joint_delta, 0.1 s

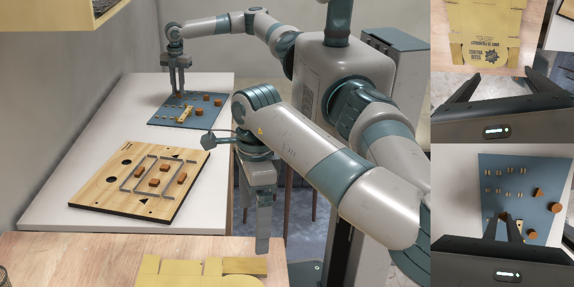R joints 62 92 -66 94 90 -85 -58, 432 -687 72, 0 0 -100, -87 49 0, 23. L joints 108 78 -85 141 110 -100 65, 355 364 207, 0 0 -100, 0 -100 0, 128. Torso joints 699. Base. Camera 516 980 761, -12 -86 -50, -99 16 -3

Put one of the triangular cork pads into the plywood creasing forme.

R513492524564498462566477 L500500500499500500499500 B500500500
